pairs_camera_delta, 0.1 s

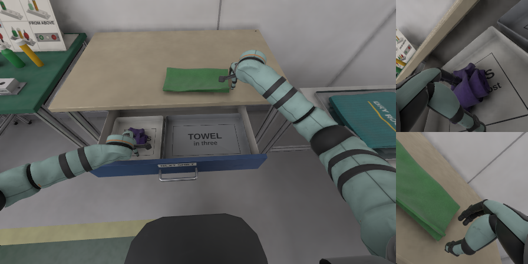R 141 -211 655, 0 37 93, 3 -93 37, 46, tips 12 10 105, 18 69 106, 3 69 105. L -272 55 680, -3 50 86, 40 80 -45, 81, tips 13 9 104, 18 -88 105, 3 -89 105. Base. Head -3 49. Camera 630, 1 -55 -83

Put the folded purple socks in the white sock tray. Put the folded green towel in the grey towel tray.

R: position x=+0 y=+0 z=+0 grip=+1 thumb thumb_x=+0 thumb_y=+0 thumb_z=+0 index index_x=+0 index_y=+0 index_z=+0 | L: position x=+0 y=+0 z=+0 grip=-1 thumb thumb_x=+0 thumb_y=-1 thumb_z=+0 index index_x=+0 index_y=+2 index_z=+0 middle middle_x=+0 middle_y=+3 middle_z=+0 | base forward=+0 left=+0 turn_left=+0.0 | head pan=-0.1 tilt=+0.2
